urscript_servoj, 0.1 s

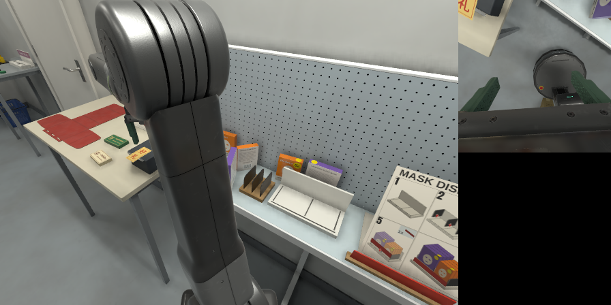R joints -37 21 75 0 84 37, 467 225 315, 0 0 -100, 0 -100 0, 110. Torso joints 405. Base. Head 0 37. Camera -82 1 680, 80 0 -60, 0 -100 0
servoj([-0.6449, 0.3647, 1.3056, -0.0003, 1.4724, 0.6450])
rq_move(0)
set_torso([0.405])
set_base([0.000, 0.000, 0.0000])
set_head([0.0006, 0.6453])

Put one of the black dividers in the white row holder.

servoj([-0.6450, 0.3581, 1.2841, -0.0003, 1.5003, 0.6449])
set_torso([0.381])
set_base([0.000, 0.000, 0.0004])
